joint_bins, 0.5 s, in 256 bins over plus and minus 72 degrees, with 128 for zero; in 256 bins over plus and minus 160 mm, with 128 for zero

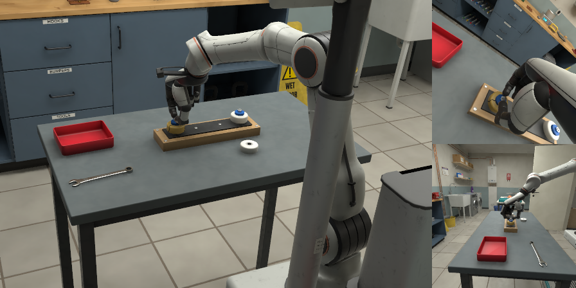R joints -12 11 100 -24 39 13, 684 129 71, -1 1 -100, 100 -3 -1, 4, tips 24 49 155, 26 85 157, 9 62 104, -14 57 93, -30 56 84. Torso joints 376. Camera -654 622 791, 79 -37 -49, -39 -92 6

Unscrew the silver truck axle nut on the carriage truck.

113 140 112 74 180 206 6 128 128 128 128 128 128 128 127 129 128 128 128 128 128 128 128
